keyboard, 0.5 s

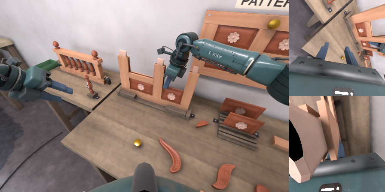R 103 357 472, -22 97 9, 43 1 90, 5. L -288 296 335, 44 79 44, 84 -53 12, 51. Base. Head 0 42. Camera 501, 0 67 74, 100 0 0

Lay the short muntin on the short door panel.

R> z19
